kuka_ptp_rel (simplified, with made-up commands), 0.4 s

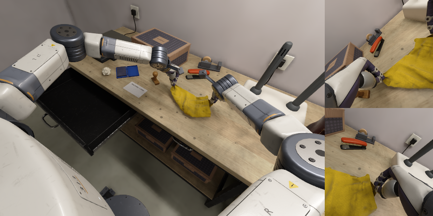R joints 97 23 -113 74 -111 46 -106, 721 -94 974, 2 18 -98, 99 -10 0, 0, tips 16 43 123, 23 54 125, 7 54 125, -10 43 56, -22 42 51. L joints 94 29 -106 79 63 -55 61, 701 131 975, 0 0 -100, -100 3 0, 0, tips 14 -45 124, 24 -47 125, 5 -51 126, -10 -43 56, -22 -42 51. Torso joints 724. Base. Camera 167 -186 1510, 52 37 -77, 61 -79 3

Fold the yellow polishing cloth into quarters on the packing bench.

R: PTP_REL {A1 5.09, A2 5.95, A3 1.24, A4 8.21, A5 -0.39, A6 1.43, A7 -0.42}
L: PTP_REL {A1 4.04, A2 3.37, A3 2.50, A4 5.29, A5 1.06, A6 -2.31, A7 0.82}
L: GRIP(0.2)
L: SET_thumb({thumb_x -0.6, thumb_y 1.1, thumb_z 0.8})
L: SET_index({index_x 0.2, index_y -0.9, index_z 0.4})
